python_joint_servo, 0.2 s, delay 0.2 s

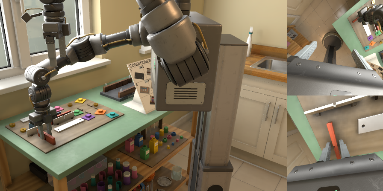R joints 77 10 -105 55 -69 -1 -3, 603 -156 38, 0 0 -100, -65 -76 0, 27. L joints 150 -3 -135 104 -29 49 -161, 456 35 451, 0 0 -100, 0 -100 0, 110. Torso joints 870. Base. Camera 195 936 693, -3 -92 -38, -100 2 2
right.servo_j([1.337, 0.167, -1.835, 0.957, -1.197, -0.019, -0.048])
right.gripper.move(0.027)
left.servo_j([2.622, -0.051, -2.348, 1.813, -0.511, 0.849, -2.802])
left.gripper.move(0.110)
torso.move(0.870)
base.move(0.000, 0.000, 0.000)

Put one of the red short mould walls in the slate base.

right.servo_j([1.338, 0.173, -1.832, 0.973, -1.193, -0.031, -0.040])
right.gripper.move(0.001)
